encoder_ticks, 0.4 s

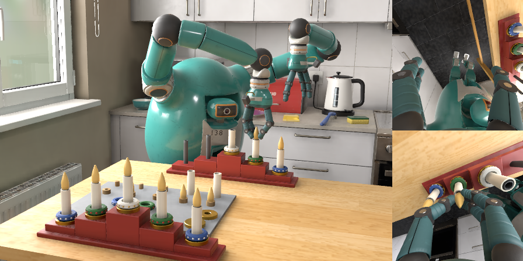R joints 131 55 -107 107 -59 70 51, 417 -101 153, -1 0 -100, -97 -25 1, 6, tips 0 -12 145, 12 14 147, -12 9 146. L joints 111 69 -62 117 -62 101 -1, 350 155 251, 1 0 -100, 19 -98 0, 126, tips 0 75 145, 12 -74 147, -12 -74 147. Torso joints 474. Base. Camera 1485 -1168 467, -78 60 -20, 61 79 1
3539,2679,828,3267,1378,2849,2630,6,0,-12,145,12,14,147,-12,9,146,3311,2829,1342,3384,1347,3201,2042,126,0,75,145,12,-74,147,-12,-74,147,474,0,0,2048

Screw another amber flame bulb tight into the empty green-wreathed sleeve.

3605,2661,735,3270,1428,2795,3115,0,0,0,140,12,3,143,-12,2,143,3310,2828,1342,3384,1347,3200,2042,126,0,75,145,12,-74,147,-12,-74,147,474,0,0,2048
